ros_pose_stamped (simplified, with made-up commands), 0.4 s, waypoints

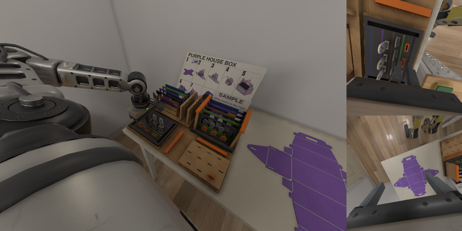R 342 -316 427, 0 0 -100, 0 100 0, 110. L 272 383 77, 0 0 -100, -99 -12 0, 14. Base. Head 43 45. Camera 99 56 482, 52 48 -71, 68 -73 0
right_pose: {position: {x: 0.3418, y: -0.3157, z: 0.4268}, orientation: {x: 0.000, y: 1.000, z: 0.000, w: 0.000}}
right_gripper: {position: 0.1100}
left_pose: {position: {x: 0.2720, y: 0.3833, z: 0.0770}, orientation: {x: 0.749, y: -0.662, z: 0.000, w: 0.001}}
left_gripper: {position: 0.0137}
base: {forward: 0.0000, left: 0.0000, turn_left: 0.000}
head: {pan: 0.752, tilt: 0.784}

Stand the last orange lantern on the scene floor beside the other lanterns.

right_pose: {position: {x: 0.3420, y: -0.3160, z: 0.4266}, orientation: {x: 0.000, y: 1.000, z: 0.000, w: 0.000}}
left_pose: {position: {x: 0.2825, y: 0.2265, z: 0.0844}, orientation: {x: 0.749, y: -0.663, z: -0.001, w: 0.002}}
